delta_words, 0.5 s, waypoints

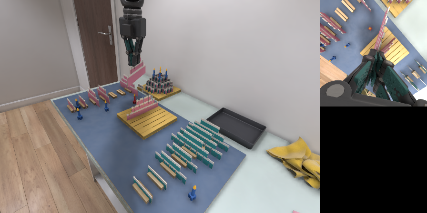R -91 179 616, 0 100 1, 95 0 -32, 1. Camera 1229, 3 53 85, 100 -6 0

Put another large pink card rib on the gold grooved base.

R right 29 down 11 near 51 cw 20 close 1
